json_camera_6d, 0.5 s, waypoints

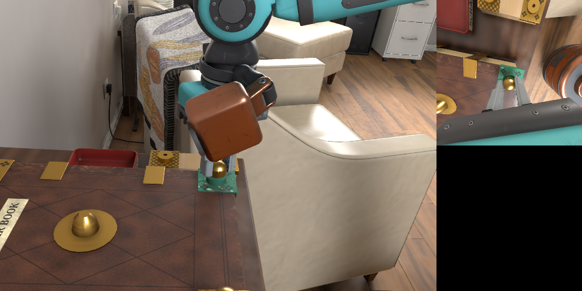R -1 26 578, -9 85 52, 89 -17 43, 24. Camera 1184, 8 -85 -52
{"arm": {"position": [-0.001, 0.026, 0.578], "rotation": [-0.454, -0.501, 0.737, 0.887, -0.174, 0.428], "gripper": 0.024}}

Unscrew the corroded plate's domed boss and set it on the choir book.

{"arm": {"position": [0.000, 0.024, 0.576], "rotation": [-0.697, -0.421, 0.580, 0.713, -0.316, 0.626], "gripper": 0.000}}
